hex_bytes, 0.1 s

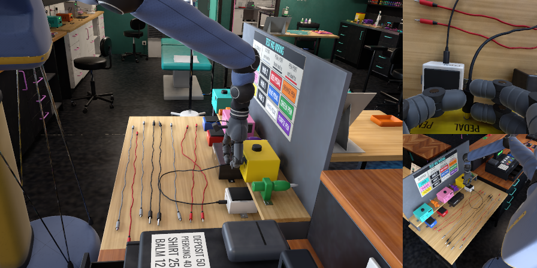R 133 561 955, -3 100 0, -14 0 99, 4, tips 0 -16 159, 15 9 161, -15 12 160. Base. Camera 1501, 2 43 90, 100 -5 0

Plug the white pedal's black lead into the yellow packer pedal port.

8038027FC800800800FFF80080C7F58008008008007F17F6800800800
